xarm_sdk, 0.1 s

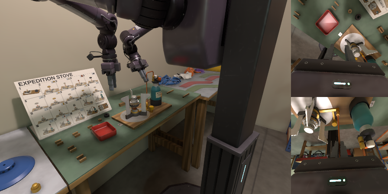R 412 -14 205, -56 -10 -83, 18 -98 0, 5. L 374 223 222, 0 0 -100, 72 -69 0, 33. Base. Camera -279 519 434, 74 -56 -36, -61 -79 -4
right.set_servo_cartesian([412.3, -13.6, 204.6, -179.8, 34.4, 10.8])
right.set_gripper_position(37)
left.set_servo_cartesian([374.2, 222.6, 222.1, 179.9, 0.0, 46.1])
left.set_gripper_position(253)
base.move(0.0, 0.0, 0.0)

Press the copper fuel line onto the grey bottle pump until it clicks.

right.set_servo_cartesian([412.9, -13.8, 202.5, -179.7, 34.3, 10.8])
right.set_gripper_position(0)
left.set_servo_cartesian([374.0, 222.8, 221.9, 179.9, 0.0, 46.1])
